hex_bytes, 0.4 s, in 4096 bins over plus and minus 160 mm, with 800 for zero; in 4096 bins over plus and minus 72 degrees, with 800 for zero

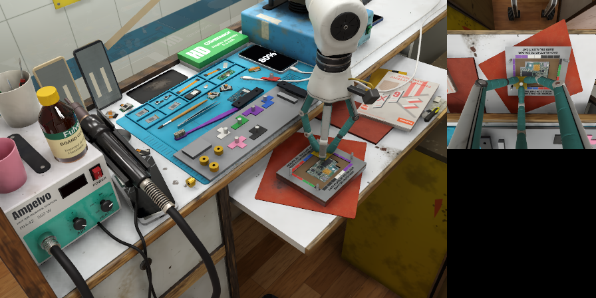R 160 597 668, -1 100 1, -97 0 -25, 14, tips 0 -14 199, 11 6 199, -12 7 200. Base. Camera 1339, -5 65 76, 100 8 0

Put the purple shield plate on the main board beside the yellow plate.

7FF8107A8800800800E1C800800800800800800800800800800800800
